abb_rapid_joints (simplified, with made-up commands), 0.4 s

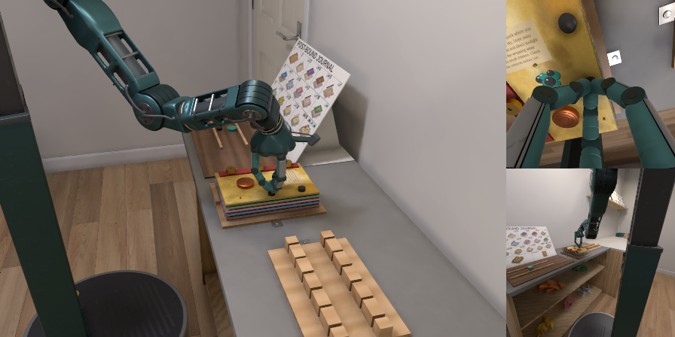R joints 59 37 75 41 -104 107, 393 -386 82, 0 -1 -100, -89 -46 0, 0, tips 0 -8 153, 7 4 153, -6 4 153. Torso joints 666. Base. Camera -73 -1148 630, 42 76 -49, 88 -48 0
MoveAbsJ [58.9,36.6,75.3,41.1,-104.1,106.9], v10, fine, tool0;
g_MoveTo 0.0;
Set_thumb [0.0,-8.0,152.6];
Set_index [6.8,3.9,153.2];
Set_middle [-6.1,3.5,153.1];
Set_torso [665.6];
Set_base [0.0,0.0,0.0];

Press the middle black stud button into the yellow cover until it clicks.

MoveAbsJ [58.9,36.4,73.4,40.8,-102.8,105.7], v20, fine, tool0;
g_MoveTo 0.1;
Set_thumb [0.0,-3.3,150.4];
Set_index [0.5,0.3,149.4];
Set_middle [0.8,0.2,150.1];
Set_torso [664.8];
